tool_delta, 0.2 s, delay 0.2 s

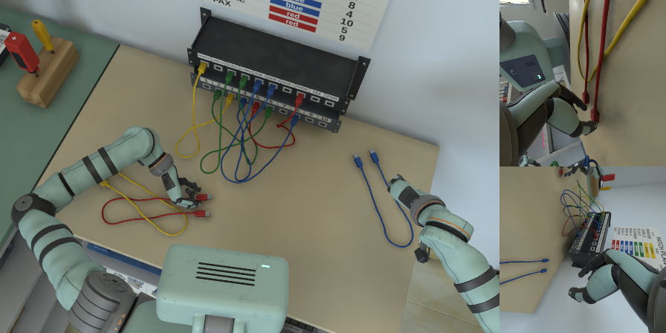R 369 974 409, 43 74 51, -77 0 64, 14, tips 13 21 104, 13 58 105, 5 36 62. L -96 1196 472, 74 67 7, -9 0 100, 14, tips 13 -21 104, 13 -58 105, 5 -36 62. Base. Camera 1219, 3 91 42, 100 -3 0

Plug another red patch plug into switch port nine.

R500500500500500500500t500500500i500500500m500500500 L509500510500500500491t500494500i500508500m500500500 B500500500
